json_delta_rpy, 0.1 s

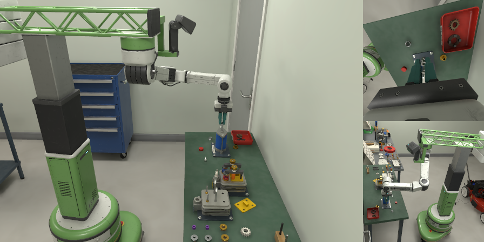R 698 302 138, 0 0 -100, 99 14 0, 13. Base. Camera 694 -1088 807, -15 89 -44, 99 17 0

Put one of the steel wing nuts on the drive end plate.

{"arm": {"position": {"x": -0.9, "y": -11.4, "z": 5.5}, "grip": 0.00}}
